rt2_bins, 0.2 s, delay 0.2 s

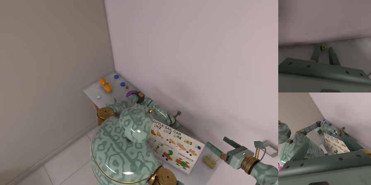R 338 -306 554, 19 89 -41, 88 -34 -32, 110. L 583 -12 26, 56 -19 -81, -32 -95 -1, 28. Base. Camera -110 -269 1230, 43 48 -76, 74 -67 0

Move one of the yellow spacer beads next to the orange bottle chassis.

0 128 128 128 128 128 128 0 129 128 127 128 128 128 190 128 128 128
